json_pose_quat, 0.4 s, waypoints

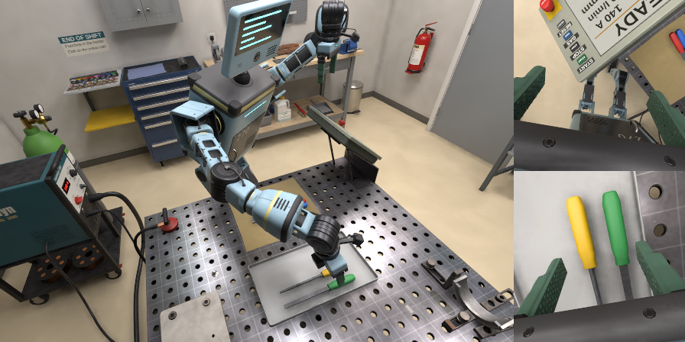R 672 -400 69, 15 20 -97, 80 -60 0, 75. L 411 133 449, 0 0 -100, 0 -100 0, 110. Base. Camera 754 -845 807, -46 63 -63, 84 54 -8
{"right": {"position": [0.672, -0.400, 0.069], "rotation": [0.057, -0.886, -0.446, -0.111], "gripper": 0.075}, "left": {"position": [0.411, 0.133, 0.449], "rotation": [0.000, 1.000, 0.000, 0.001], "gripper": 0.110}, "base": [0.000, 0.000, 0.000]}

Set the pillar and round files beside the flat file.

{"right": {"position": [0.673, -0.401, 0.028], "rotation": [0.054, -0.884, -0.451, -0.112]}}
